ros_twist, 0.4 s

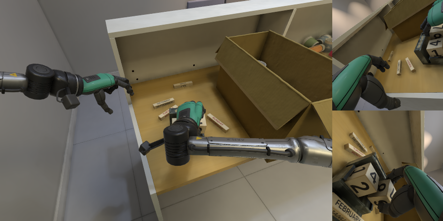R 541 47 94, 50 -36 -79, 86 36 37, 46, tips 15 16 124, 23 77 125, 6 77 125, -10 43 56, -22 41 51. L 530 303 152, 30 -16 -94, -81 48 -34, 76, tips 15 -1 125, 24 -92 126, 6 -92 126, -10 -40 66, -21 -39 59. Base. Head 16 31. Camera 175 24 482, 70 23 -68, 27 -96 -5

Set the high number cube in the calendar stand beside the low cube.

right_twist: {linear: {x: 0.000, y: 0.015, z: -0.023}, angular: {x: 0.01, y: 0.00, z: 0.00}}
right_gripper: {position: 0.032}
right_thumb: {thumb_x: 0.000, thumb_y: 0.000, thumb_z: 0.000}
right_index: {index_x: 0.000, index_y: 0.000, index_z: 0.000}
right_middle: {middle_x: 0.000, middle_y: 0.000, middle_z: 0.000}
right_ring: {ring_x: 0.000, ring_y: 0.000, ring_z: 0.000}
right_little: {little_x: 0.000, little_y: 0.000, little_z: 0.000}
left_twist: {linear: {x: 0.000, y: 0.000, z: 0.000}, angular: {x: 0.00, y: 0.00, z: 0.00}}
left_gripper: {position: 0.076}
left_thumb: {thumb_x: 0.000, thumb_y: 0.000, thumb_z: 0.000}
left_index: {index_x: 0.000, index_y: 0.000, index_z: 0.000}
left_middle: {middle_x: 0.000, middle_y: 0.000, middle_z: 0.000}
left_ring: {ring_x: 0.000, ring_y: 0.000, ring_z: 0.000}
left_little: {little_x: 0.000, little_y: 0.000, little_z: 0.000}
cmd_vel: {linear: {x: 0.000, y: 0.000}, angular: {z: 0.000}}
head: {pan: 0.00, tilt: 0.00}
